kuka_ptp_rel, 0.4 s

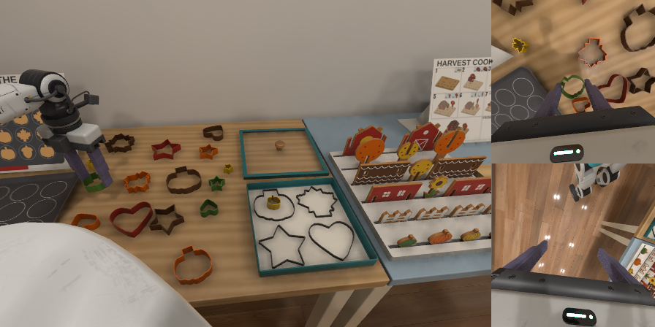R joints 155 78 -118 118 -61 115 -102, 300 -369 324, 0 0 -100, 56 83 0, 128. L joints 110 111 -109 88 -97 89 6, 237 670 75, 0 0 -100, 47 -88 0, 59. Torso joints 400. Base. Head 40 40. Camera 135 55 529, 58 49 -64, 65 -76 0

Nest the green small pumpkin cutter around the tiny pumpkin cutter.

R: PTP_REL {A1 0.09, A2 0.02, A3 0.06, A4 0.02, A5 0.08, A6 0.09, A7 0.06}
L: PTP_REL {A1 1.61, A2 -7.41, A3 -4.16, A4 12.01, A5 1.98, A6 -0.91, A7 12.51}
L: GRIP(50.7)
